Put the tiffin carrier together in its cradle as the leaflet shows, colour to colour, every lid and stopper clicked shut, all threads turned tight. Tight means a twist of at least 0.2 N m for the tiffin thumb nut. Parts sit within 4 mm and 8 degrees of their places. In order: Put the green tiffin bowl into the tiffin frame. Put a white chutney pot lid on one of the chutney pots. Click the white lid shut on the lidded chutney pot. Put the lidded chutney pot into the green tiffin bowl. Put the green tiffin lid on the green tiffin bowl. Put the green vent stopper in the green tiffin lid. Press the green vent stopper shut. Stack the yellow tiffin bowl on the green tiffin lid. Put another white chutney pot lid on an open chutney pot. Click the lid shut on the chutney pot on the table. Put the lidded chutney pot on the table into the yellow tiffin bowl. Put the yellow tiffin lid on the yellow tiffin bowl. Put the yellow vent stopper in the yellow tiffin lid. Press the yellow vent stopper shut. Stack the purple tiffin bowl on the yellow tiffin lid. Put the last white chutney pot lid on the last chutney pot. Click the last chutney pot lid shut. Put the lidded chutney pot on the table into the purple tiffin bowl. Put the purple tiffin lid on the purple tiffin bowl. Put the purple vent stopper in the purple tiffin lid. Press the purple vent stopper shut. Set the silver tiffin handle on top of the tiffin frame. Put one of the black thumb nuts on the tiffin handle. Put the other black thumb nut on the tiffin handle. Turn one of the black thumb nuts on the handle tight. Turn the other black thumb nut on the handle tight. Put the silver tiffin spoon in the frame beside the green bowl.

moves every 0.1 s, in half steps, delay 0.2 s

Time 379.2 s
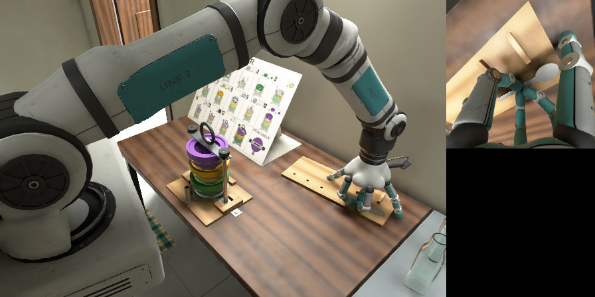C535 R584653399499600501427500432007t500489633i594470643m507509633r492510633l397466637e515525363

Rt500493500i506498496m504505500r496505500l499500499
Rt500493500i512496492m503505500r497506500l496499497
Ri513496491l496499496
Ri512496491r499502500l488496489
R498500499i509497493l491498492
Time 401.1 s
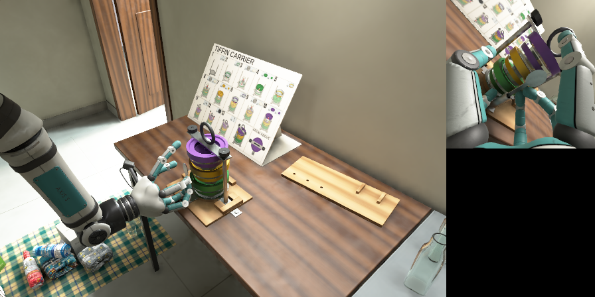C535 R472635409581499559559501419051t500424646i593470643m507510633r492510633l445483647e401538348

Rr501500500
R500498497503500500500
R501498496507500504500
R502498494511500509500
R504496493512500510500
R504496493512500507500
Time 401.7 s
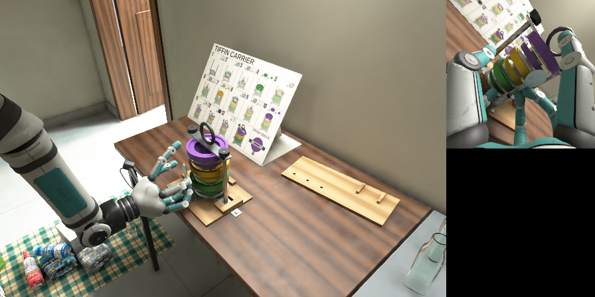C535 R472635408581499559559505419051t500424647i593470643m507510633r492510633l445483647e402538348

R502498494509500505500
R498498493
R485498487500500500500
R476496483499500502500
R480496486499500502500
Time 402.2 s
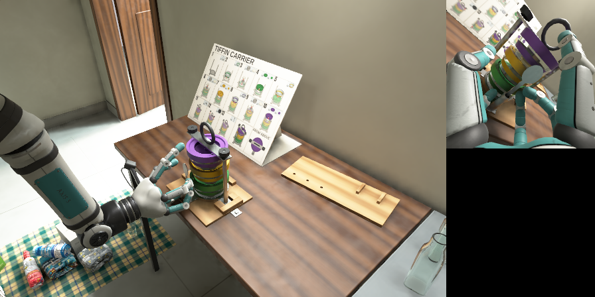C535 R472635407581499558558514420051t500424647i593470643m507510633r492510633l445483647e402538347

hold
R500498497
hold
hold
hold
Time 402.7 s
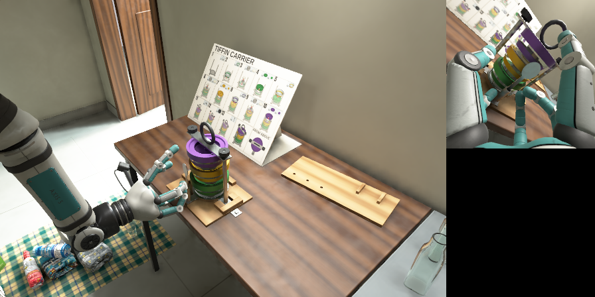C535 R469635405581500558558514420051t500424647i593470643m507510633r492510633l445483647e401536348

R485494487493500505500
R468490476487500510500
R454480465483498512500
R446472459479498514500
R445454457476498517500
R446438459476498517500
